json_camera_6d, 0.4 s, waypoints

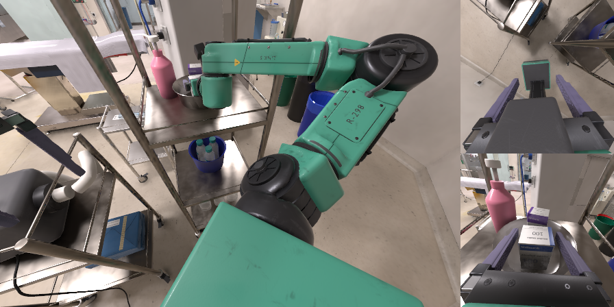R -108 -249 526, -34 -49 80, 93 -26 24, 80. L -282 57 232, 0 66 75, 45 -67 59, 80. Camera 312, 0 -66 -75
{"right": {"position": [-0.108, -0.249, 0.526], "rotation": [-0.095, -0.831, -0.548, 0.934, -0.265, 0.240], "gripper": 0.080}, "left": {"position": [-0.282, 0.057, 0.232], "rotation": [-0.891, -0.341, 0.300, 0.454, -0.668, 0.589], "gripper": 0.080}}

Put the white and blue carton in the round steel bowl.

{"right": {"position": [-0.081, -0.230, 0.440], "rotation": [-0.129, -0.859, -0.495, 0.927, -0.281, 0.246], "gripper": 0.080}, "left": {"position": [-0.281, 0.058, 0.231], "rotation": [-0.891, -0.342, 0.299, 0.454, -0.669, 0.588], "gripper": 0.080}}
